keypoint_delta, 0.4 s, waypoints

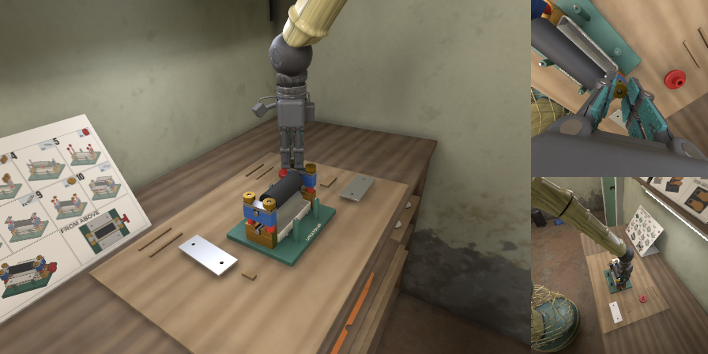R 46 322 663, 0 100 0, 12 0 99, 20. Base. Camera 464, -3 48 87, 100 5 0

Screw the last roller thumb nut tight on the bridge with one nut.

R501500500498501490502501512 B500500500
